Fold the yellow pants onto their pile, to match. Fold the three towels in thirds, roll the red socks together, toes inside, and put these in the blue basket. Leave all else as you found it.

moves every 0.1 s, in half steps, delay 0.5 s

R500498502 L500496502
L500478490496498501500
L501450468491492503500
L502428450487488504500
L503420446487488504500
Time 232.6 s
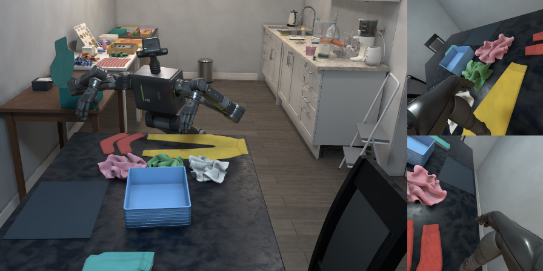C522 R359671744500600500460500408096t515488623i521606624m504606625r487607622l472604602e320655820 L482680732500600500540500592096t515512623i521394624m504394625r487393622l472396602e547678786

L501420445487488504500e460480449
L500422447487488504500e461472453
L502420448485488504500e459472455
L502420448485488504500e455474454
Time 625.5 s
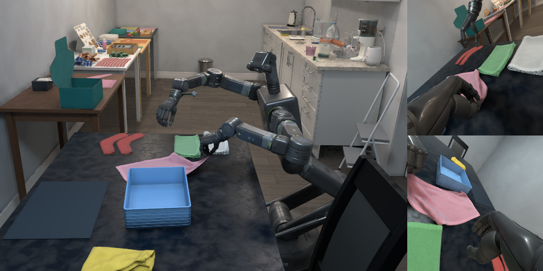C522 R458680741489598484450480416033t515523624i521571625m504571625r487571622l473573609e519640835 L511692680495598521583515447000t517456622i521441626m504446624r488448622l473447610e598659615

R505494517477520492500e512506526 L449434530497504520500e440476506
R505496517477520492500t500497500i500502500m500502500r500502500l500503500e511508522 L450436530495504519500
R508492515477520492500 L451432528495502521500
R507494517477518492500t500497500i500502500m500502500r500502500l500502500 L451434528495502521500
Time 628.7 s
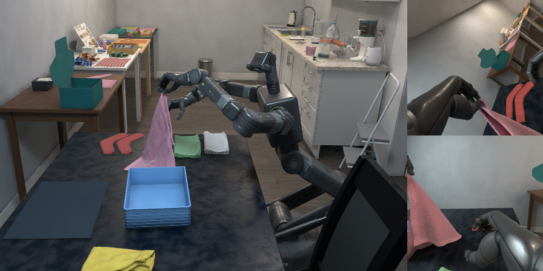C522 R463675756481561423404473502051t515514624i521580625m504580626r487580622l473582610e532661862 L457627706441579518554555436000t517455622i522441626m504446624r488448622l473447610e548637633

hold
hold
hold
hold
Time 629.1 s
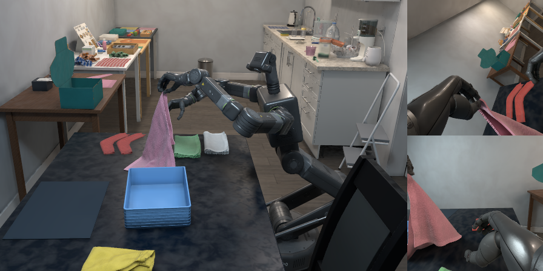C522 R463675756481561423404473502051t515514624i521580625m504580626r487580622l473582610e532661862 L457627706441579518554555436000t517455622i522441626m504446624r488448622l473447610e548637633

hold
hold
hold
hold
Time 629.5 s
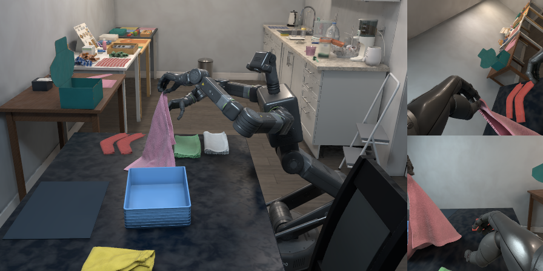C522 R463675756481561423404473502051t515514624i521580625m504580626r487580622l473582610e532661862 L457627706441579518554555436000t517455622i522441626m504446624r488448622l473447610e548637633

hold
hold
hold
hold
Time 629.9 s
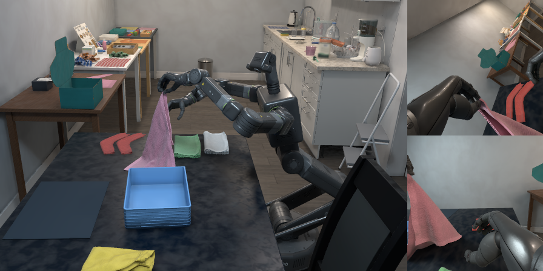C522 R463675756481561423404473502051t515514624i521580625m504580626r487580622l473582610e532661862 L457627706441579518554555436000t517455622i522441626m504446624r488448622l473447610e548637633

hold
hold
hold
hold
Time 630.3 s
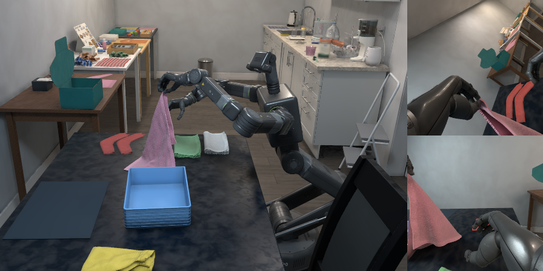C522 R463675756481561423404473502051t515514624i521580625m504580626r487580622l473582610e532661862 L457627706441579518554555436000t517455622i522441626m504446624r488448622l473447610e548637633

hold
hold
hold
hold
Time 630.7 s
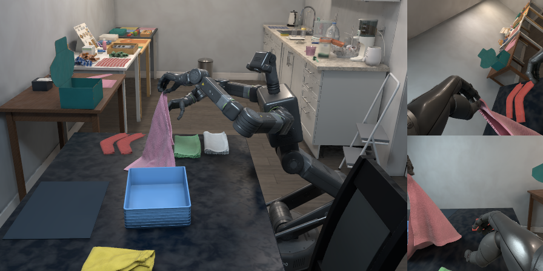C522 R463675756481561423404473502051t515514624i521580625m504580626r487580622l473582610e532661862 L457627706441579518554555436000t517455622i522441626m504446624r488448622l473447610e548637633

hold
hold
hold
hold
